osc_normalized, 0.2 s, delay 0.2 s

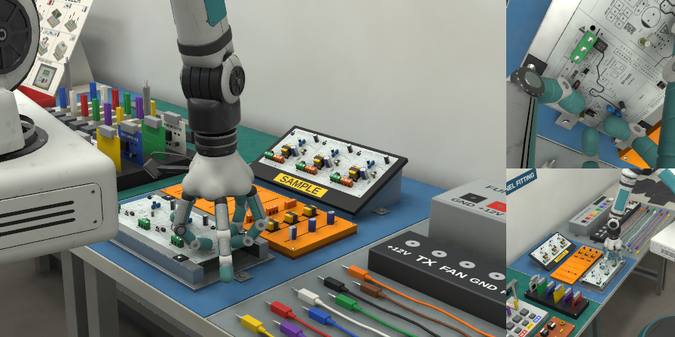R 427 178 17, 5 -1 -100, 99 -14 5, 26, tips 0 -22 132, 109 -35 133, 12 17 132, -12 16 132, -113 -36 129. Base. Camera -56 -691 488, 50 80 -33, 85 -52 1

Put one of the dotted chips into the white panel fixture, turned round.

[0.000, 0.005, 0.042, 0.004, 0.021, -0.050, 0.77, 0.000, -0.020, 0.015, 0.015, -0.003, -0.015, 0.010, 0.014, 0.017, -0.014, 0.026, 0.011, -0.018, -0.012, -0.018, 0.000, 0.000, 0.000]
